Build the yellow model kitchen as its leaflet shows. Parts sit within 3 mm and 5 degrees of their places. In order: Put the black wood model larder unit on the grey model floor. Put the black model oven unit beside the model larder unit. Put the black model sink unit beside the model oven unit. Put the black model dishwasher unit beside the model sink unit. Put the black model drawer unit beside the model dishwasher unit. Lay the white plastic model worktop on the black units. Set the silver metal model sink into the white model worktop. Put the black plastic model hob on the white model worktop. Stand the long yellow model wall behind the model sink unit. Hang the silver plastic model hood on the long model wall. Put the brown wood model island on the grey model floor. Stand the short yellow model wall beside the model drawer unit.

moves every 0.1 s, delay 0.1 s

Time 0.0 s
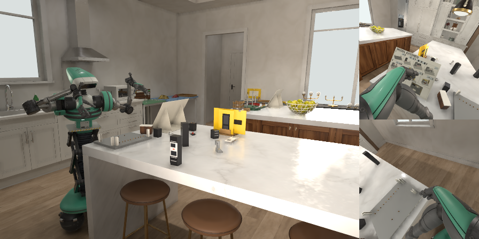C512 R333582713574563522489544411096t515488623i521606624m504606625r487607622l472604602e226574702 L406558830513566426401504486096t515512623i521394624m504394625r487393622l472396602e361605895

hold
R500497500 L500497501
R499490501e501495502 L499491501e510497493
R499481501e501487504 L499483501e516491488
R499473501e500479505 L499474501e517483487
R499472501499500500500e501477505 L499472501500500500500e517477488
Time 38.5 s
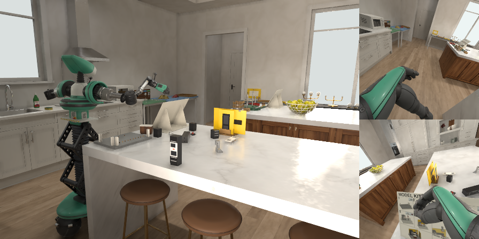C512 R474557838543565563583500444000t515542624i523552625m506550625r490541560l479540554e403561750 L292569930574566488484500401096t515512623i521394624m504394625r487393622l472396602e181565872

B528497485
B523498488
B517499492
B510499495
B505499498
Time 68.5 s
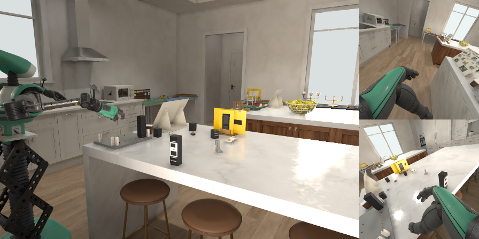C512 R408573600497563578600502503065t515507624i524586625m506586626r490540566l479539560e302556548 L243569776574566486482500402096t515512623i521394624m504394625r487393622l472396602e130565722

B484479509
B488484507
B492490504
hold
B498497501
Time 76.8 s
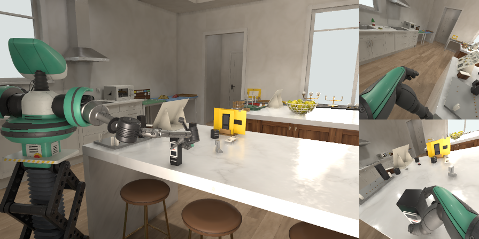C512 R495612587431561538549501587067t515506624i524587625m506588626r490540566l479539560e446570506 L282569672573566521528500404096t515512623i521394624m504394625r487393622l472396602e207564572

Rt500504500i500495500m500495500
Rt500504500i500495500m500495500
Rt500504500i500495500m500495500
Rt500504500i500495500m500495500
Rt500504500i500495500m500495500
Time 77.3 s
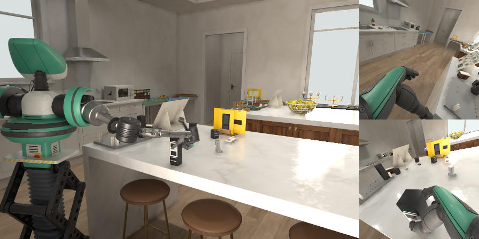C512 R495612587431561538549501587053t515512624i524580625m506580626r490540566l479539560e446570506 L282569672573566521528500404096t515512623i521394624m504394625r487393622l472396602e207565572

Rt500504500i500495500m500494500
Rt500504500i500495500m500494500
Rt500504500i500495500m500494500
Ri499499500m500498499
Rt501512498i499496499m500496498r500500498l500500498
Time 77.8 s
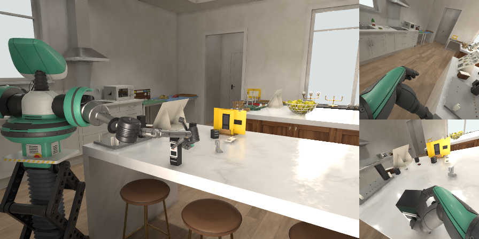C512 R495612587431561539549501587046t515514625i524574626m506574626r490540566l479539560e446570506 L282569672573566521528500404096t515512623i521394624m504394625r487393622l472396602e207565572

Rt501520496i499493498m500492497r500500497l501500497
Rt501521496i499491498m499490497
Rt501521496i499489498m499488497r500500497l501501497
Rr500500497
Rl500500498
Rr500500497l500500498
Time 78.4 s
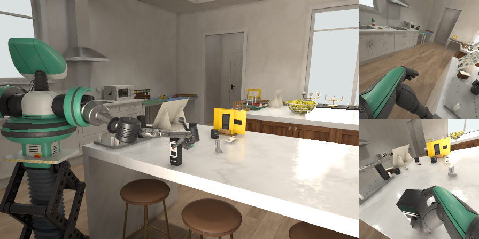C512 R495612587431561538549501587043t515516624i523574625m506574625r490540561l479540555e446570506 L282569672573566521528500404096t515512623i521394624m504394625r487393622l472396602e207565572

R500497500
R500487501500501500500m500489497r500501497l500501498
R498474503500502500500
R490467512500507500500
R481465523500512500500r499501499l500501498
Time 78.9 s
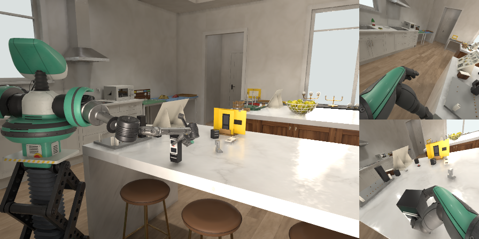C512 R494604589433562541553501585043t515516624i523574625m506574625r491541557l479541552e445568503 L283569673573566521528500404096t515512623i521394624m504394625r487393622l472396602e207564572

R475465530500516500500
R473466533500517500500
R473468534500518500500r500502499
R473468535501518500500
R473468535501519500500
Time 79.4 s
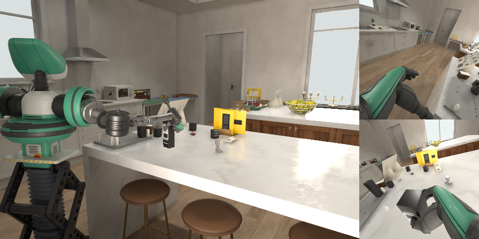C512 R481588606449563559576501565043t515516624i523574625m506574625r490543556l478541551e438557493 L282569672573566521528500404096t515512623i521394624m504394625r487393622l472396602e207564572

R474468534501518500500
R476472531501515500500e501437510
R479477526501512501500e501445515
R483482522501510501500e500457516
R485485519501509501500e501474513
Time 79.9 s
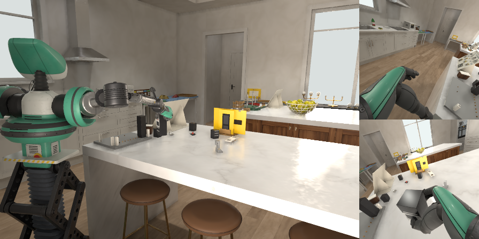C512 R470575621465563570590500544043t515516624i523574625m506574625r490543556l478541551e438529497 L282569673573566521528500404096t515512623i521394624m504394625r487393622l472396602e207564572

R490490513501506501500e502491507
R496494505501504501500e502500502
R500497500
hold
hold
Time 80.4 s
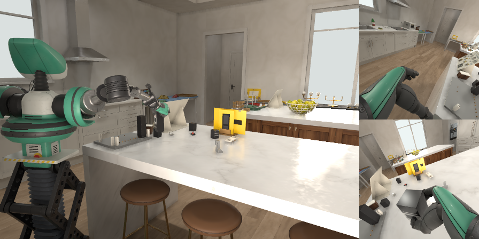C512 R468573624469562572592501538043t515516624i523574625m506574625r490543556l478541551e439527499 L282569672573566521528500404096t515512623i521394624m504394625r487393622l472396602e207564572

B501504498
B505515491
B511530482
B516544473
B519553468
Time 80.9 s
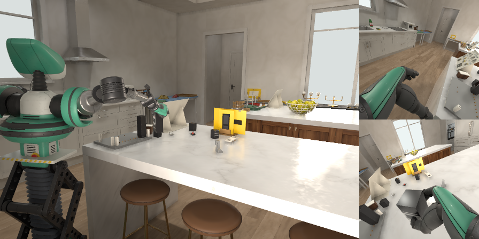C512 R463574622472562574594501534043t515516624i523574625m506574625r490543556l478541551e427527500 L280568679573566518524500403096t515512623i521394624m504394625r487393622l472396602e198564583

B521557466
B520554468
B518547472
B513535478
B508521486
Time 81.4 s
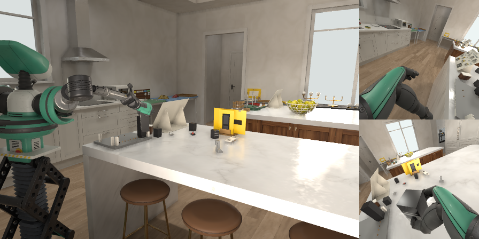C512 R443573623481562576597501524043t515516624i523574625m506574625r490543556l478541551e397527503 L267570700575565509513499401096t515512623i521394624m504394625r487393622l472396602e179564610

B503510493
R504501496 B505513494
B510525487
B517540479
B522551474
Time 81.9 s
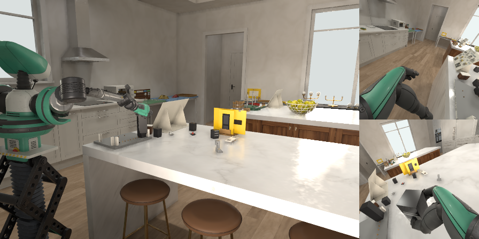C512 R441574621483561577598502520043t514516624i523574625m506574625r490543556l478541551e386527506 L268568704575566507509501400096t515512623i521394624m504394625r487393622l472396602e172564622

B525557473
B524556472
B521549475
B516538480
Rt503521496 B511524487
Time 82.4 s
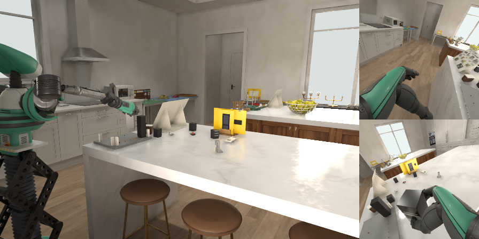C512 R420572631491562578599500511043t514516624i523574625m506574625r490543556l478541551e358527518 L255570729576565499500499400096t515512623i521394624m504394625r487393622l472396602e156564652

B505511493
B505510495
B509521491
B516536483
B521547478
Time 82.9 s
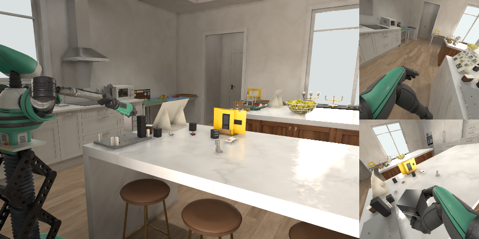C512 R418574630493561579600502508043t515516624i523574625m506574625r490543556l478541551e348527523 L256568734575566498496501400096t515512623i521394624m504394625r487393622l472396602e151564665

B524554475
B525556475
B524552476
B520543480
B513530486
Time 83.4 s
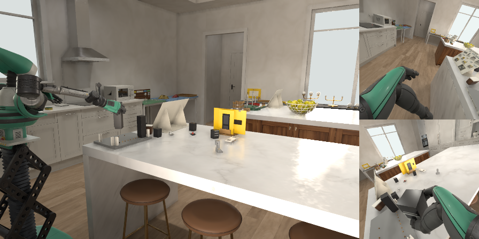C512 R398572643500562578600500499043t515516624i523574625m506574625r490543556l478541551e324527539 L247570760575565490488499401096t515512623i521394624m504394625r487393622l472396602e139564696

B506515493
B505508496
B509514494
B518528488
B526540483
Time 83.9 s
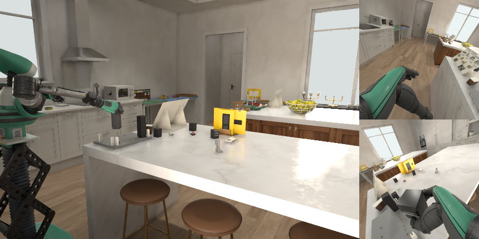C512 R396574644502561579600502496043t515516624i523574625m506574625r490543556l478541551e316527545 L248568765574566489485501401096t515512623i521394624m504394625r487393622l472396602e135564708

B531548480
B533551479
B531549480
B526541482
B518529487
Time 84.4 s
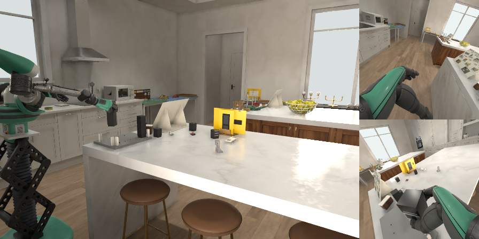C512 R382573664508562578599501489043t515516624i523574625m506574625r490543556l478541551e298527566 L243570796574565483478499403096t515512623i521394624m504394625r487393622l472396602e129564742

B510515493
B506507497
B510509495
B520518491
B531526487
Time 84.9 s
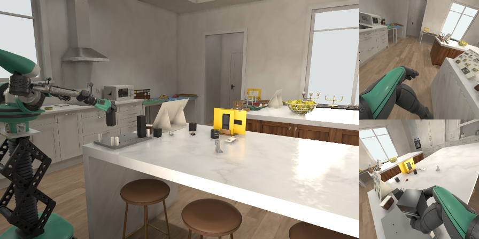C512 R382573666510561578599501486043t515516624i523574625m506574625r490543556l478541551e294527574 L246568801573566482475501403096t515512623i521394624m504394625r487393622l472396602e129564753

B538532484
B541536482
B540536482
B536531484
Rt501521496 B529524487
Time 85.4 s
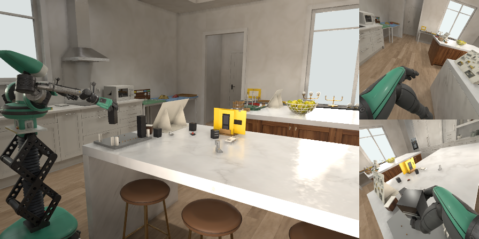C512 R380573687515562577598501481043t515516624i523574625m506574625r490543556l478541551e287527596 L252570830572565477470499405096t515512623i521394624m504394625r487393622l472396602e134564785

B520517491
B510508496
B507503497
B512501495
B522503490
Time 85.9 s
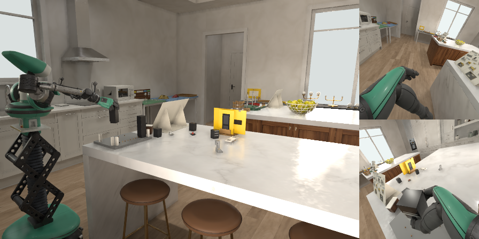C512 R381573688516562577598501479043t515516624i523574625m506574625r490543556l478541551e286527603 L256569834572565476468500405096t515512623i521394624m504394625r487393622l472396602e137564795

B531504486
B539506483
B543507481
B543507481
B539506482
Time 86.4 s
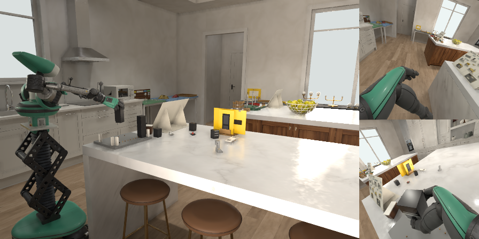C512 R392573697521562575596501473043t515516624i523574625m506574625r490543556l478541551e291527616 L277570851570566471462499408096t515512623i521394624m504394625r487393622l472396602e153564816

B534504484
B527503487
B518502491
hold
hold
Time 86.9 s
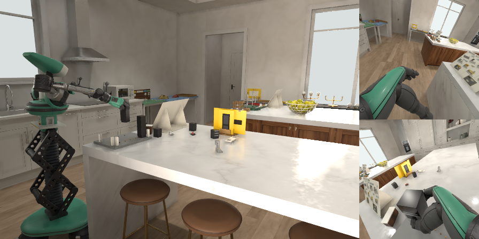C512 R399573700523562575595501469043t515516624i523574625m506574625r490543556l478541551e294527623 L289570857568566469459499409096t515512623i521394624m504394625r487393622l472396602e165564829

hold
hold
hold
hold
hold
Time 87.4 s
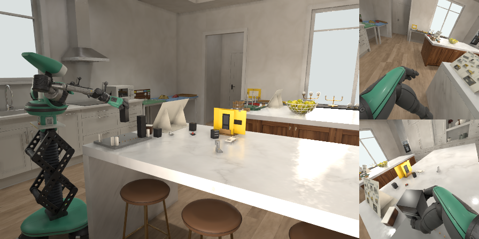C512 R398573699523562575595501469043t515516624i523574625m506574625r490543556l478541551e294527623 L288569856569566469459500409096t515512623i521394624m504394625r487393622l472396602e165564828

hold
hold
hold
hold
R501487501500501500500
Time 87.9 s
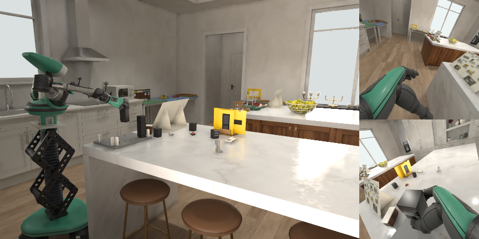C512 R397573699523562575595501470043t515516624i523574625m506574625r490543556l478541551e294527623 L287569856569566469459500409096t515512623i521394624m504394625r487393622l472396602e165564829

R503480502500502500500
R509495505500506500500e512509499
R516520509500510501500
R523536512500513501500
R526541512500515500500
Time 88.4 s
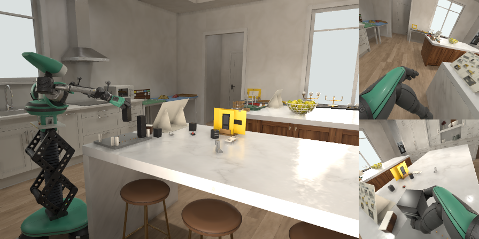C512 R405578702534563570590502456043t514516624i523574625m506574625r490543556l478541551e303534622 L287569856569566469459500409096t515512623i521394624m504394625r487393622l472396602e165564829

R525542513500515499500
R522542512500514500500
R516539511500510500500
R511535509500507500500
R507528507
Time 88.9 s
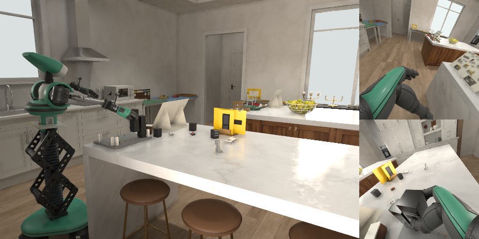C512 R414596707546562564580501441043t514516624i523574625m506574625r490543556l478541551e321545628 L287569856569566469459500409096t515512623i521394624m504394625r487393622l472396602e165564829

R504523505
R502513502
R500505501
hold
Rt503521496i500490499m499489497
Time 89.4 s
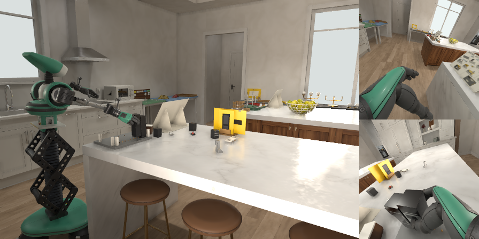C512 R416603709547562563580501440043t514516624i523574625m506574625r490543556l478541551e325547630 L287569856569566469459500409096t515512623i521394624m504394625r487393622l472396602e165564829

hold
hold
hold
hold
R502500501
R505502503499500500500
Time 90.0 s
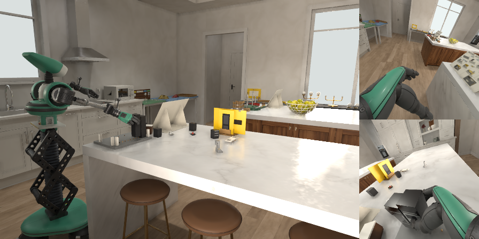C512 R416603709547562563580501440043t515516624i524574626m506574625r490543556l478541551e325547630 L287569856569566469459500409096t515512623i521394624m504394625r487393622l472396602e165564829

R504503503
R501503502
R500504500
R499506500
R499508500
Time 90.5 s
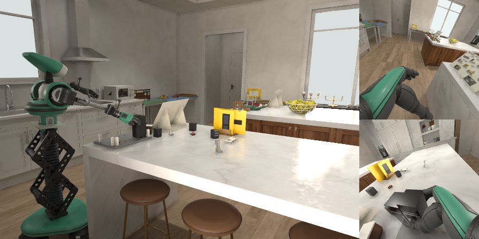C512 R417605710547562563580501440043t515516624i524574626m506574625r490543556l478541551e327548631 L287569856569566469459500409096t515512623i521394624m504394625r487393622l472396602e165564829

R500508500
R500505500
hold
hold
hold
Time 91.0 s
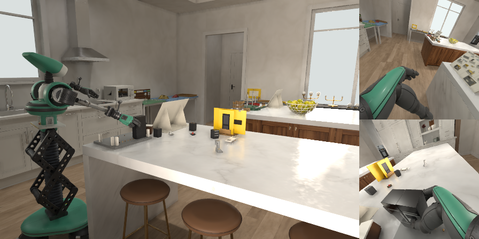C512 R417607710547562563580501440043t515516624i524574626m506574625r490543556l478541551e328548631 L287569856569566469459500409096t515512623i521394624m504394625r487393622l472396602e165564829

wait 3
Rt501511499i499495499m500494499
Rt499500500i500499500m500499500
Rt500499500i500501500m500501500
R501500500t500499500i500502500m500502500
Rt500499500i500503500m500502500
Rt500498500i500503500m500503500
Rt500492500i500509500m500509500r500498504l500499503
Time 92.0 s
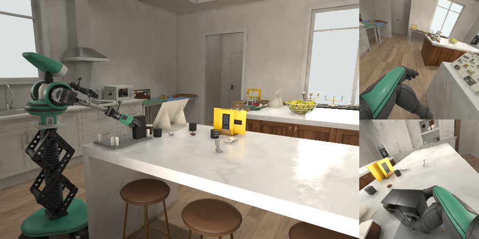C512 R417607710547562563580501440049t515513624i524577626m506577626r490543556l478541551e328548631 L287569856569566469459500409096t515512623i521394624m504394625r487393622l472396602e165564829

Rt500487500i500513500m500513500r500499503
Rt500491500r500498507l501498506
Rt500497500r500500504l500499504
Rr500500504l500500502
Rr500500502l500500502
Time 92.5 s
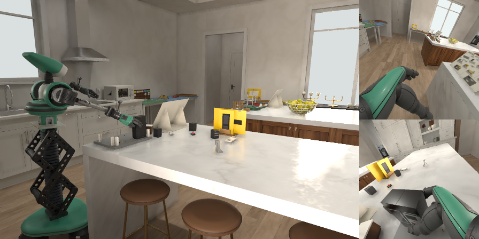C512 R417607710547562563580501440072t515503625i524590626m506590626r490541564l478539557e328548631 L287569856569566469459500409096t515512623i521394624m504394625r487393622l472396602e165564829

Rr500500502l501499502
Rl501499502
Rr500499501l501500502
Rr500499501
R497493496r500499501
R492483490e484496490
R490469487498498501500e477493487
R492457490496495503500
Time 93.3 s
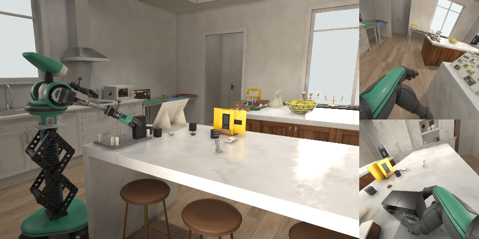C512 R415601707546563562580501440072t515503625i524590626m506590626r490540566l479539560e322547628 L288569856569566469459500409096t515512623i521394624m504394625r487393622l472396602e165565829

R498451496492492505500
R504452503489489507500
R508460509488487507500
R510470512488487507500
R511479514487487507500
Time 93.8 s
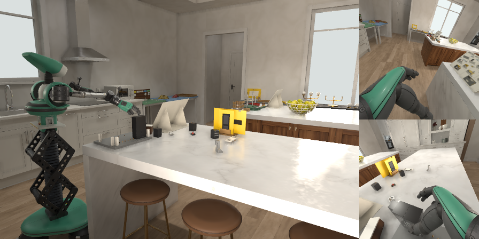C512 R416581708528578556590500456072t515503625i524590626m506590626r490540566l479539560e322543628 L287569856569566469459500409096t515512623i521394624m504394625r487393622l472396602e165565829

R511487515486487506500
R511494516486487505500
R512497517486487504500
R512498517486487504500
R512499518485487503500
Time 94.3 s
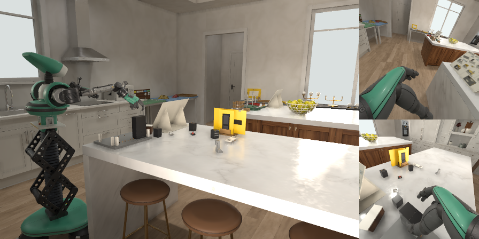C512 R421577715508592539597501477072t515503625i524590626m506590626r490540566l479539560e336548638 L287569856569566469459500409096t515512623i521394624m504394625r487393622l472396602e165565829

R512499518485487502500
R512499518485487501500
R511499517485488501500
R510499518485488501500
R510499518486487500500
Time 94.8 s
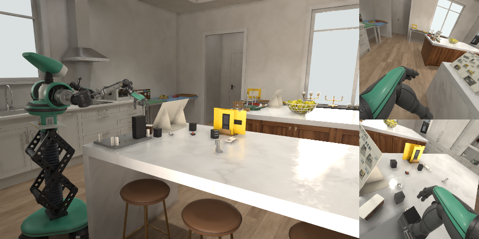C512 R426577723499599515600501500072t515503625i524590626m506590626r490540566l479539560e348554654 L287569856569566469459500409096t515512623i521394624m504394625r487393622l472396602e165565829

R511499518486487499500e515501528
R511499517485487498500e513498527
R510499518485487497500
R509500518485487496500
R510500518486488496500
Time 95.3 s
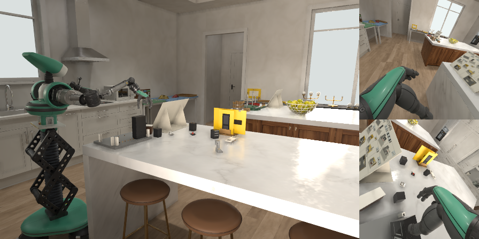C512 R431577731501600492598501521072t515503625i524590626m506590626r490540566l479539560e355554668 L287569856569566469459500409096t515512623i521394624m504394625r487393622l472396602e165564829

R510500517486488496500
R509500517486487495500
R509500517486487494500
R508500517487487493500
R508501517487487493500
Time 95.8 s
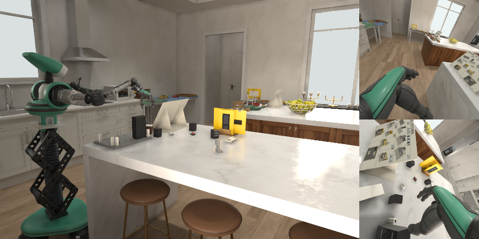C512 R436577739514594469591501542072t515503625i524590626m506590626r490540566l479539560e358553679 L287569856569566469459500409096t515512623i521394624m504394625r487393622l472396602e165564829

R508501516487487493500
R509504516488488492500
R508509515488487491500
R507520514488487491500
R506534512489488491500
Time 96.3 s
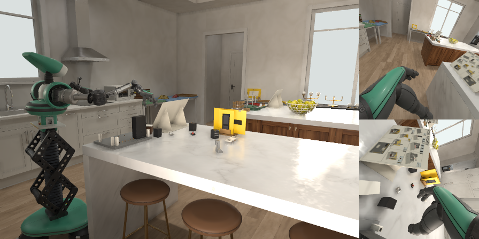C512 R442580747537581454578500563072t515503625i524590626m506590626r490540566l479539560e359555685 L287569856569566469459500409096t515512623i521394624m504394625r487393622l472396602e165564829

R504547509491489491500
R503554506492490492500e498517495
R502553504493491493500e498515496
R501548503495493494500
R500540502496494495500
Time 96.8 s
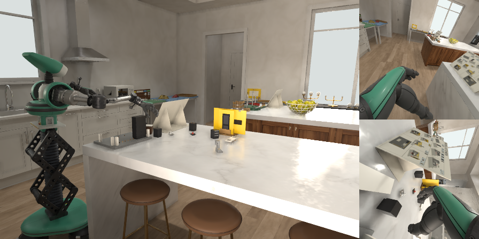C512 R444603750554569451567500574072t515503625i524590626m506590626r490540566l479539560e358563684 L287569856569566469459500409096t515512623i521394624m504394625r487393622l472396602e165565829

R500532502497495496500
R500521501498497498500
R500510500499499499500
hold
R500500500
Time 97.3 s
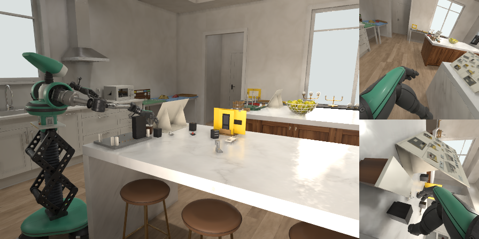C512 R444614751560564452563500578072t515503625i524590626m506590626r490540566l479539560e357567684 L287569856569566469459500409096t515512623i521394624m504394625r487393622l472396602e165565829

hold
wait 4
R508510493
R516521486500499500500
R518526483
R516521486
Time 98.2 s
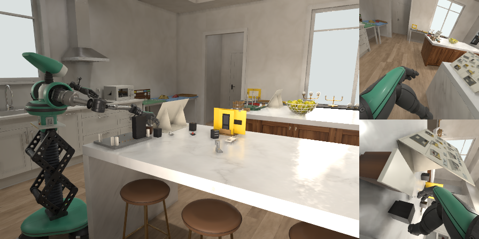C512 R449621747560564452562500578072t515503625i524590626m506590626r490540566l479539560e357569684 L287569856569566469459500409096t515512623i521394624m504394625r487393622l472396602e165565829

R513516489
R509512492
R505507495
hold
hold
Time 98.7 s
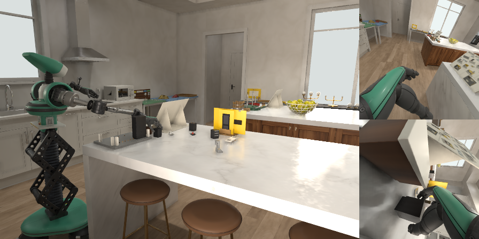C512 R453627743560564452562500578072t515503625i524590626m506590626r490540566l479539560e356571686 L287569856569566469459500409096t515512623i521394624m504394625r487393622l472396602e165565829

hold
Rt500504500i499496500m501495500
hold
Rt500504500m500495500
Rt500504500i500497500m500495500
Rt500504500i500496500m500495500
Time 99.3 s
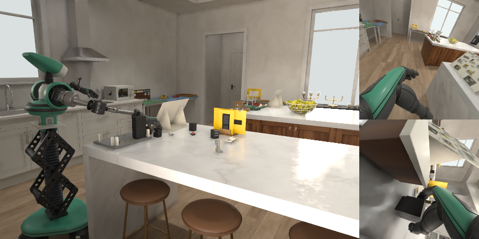C512 R453627743560564452562500578062t515508625i523586626m506584626r490540566l479539560e356571686 L287569856569566469459500409096t515512623i521394624m504394625r487393622l472396602e165565829

Rt500504500m500494500
Rt500504500i500496500m500494500
Rt500504500i500496500m500494500
Rt500504500i500496500m500494500
Rt500504500i500495500m500494500
